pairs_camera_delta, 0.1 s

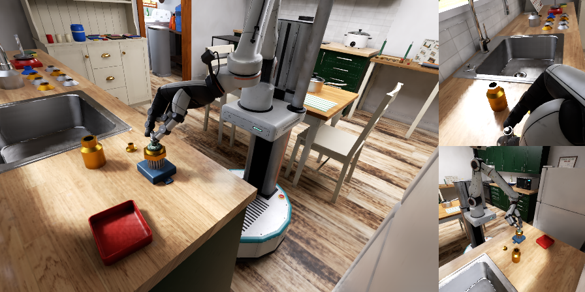R -177 -37 604, -51 86 -5, -75 -41 52, 3, tips 21 48 177, 23 80 179, 9 63 94, -14 59 84, -31 58 76. Base. Camera 449, 7 -83 -55

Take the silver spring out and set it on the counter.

position x=+1 y=-15 z=-10 grip=-2 thumb thumb_x=+1 thumb_y=+6 thumb_z=-1 index index_x=+1 index_y=-6 index_z=-1 middle middle_x=+0 middle_y=+0 middle_z=+0 ring ring_x=+0 ring_y=+0 ring_z=+0 little little_x=+1 little_y=+0 little_z=+0 | base forward=+0 left=+0 turn_left=+0.0
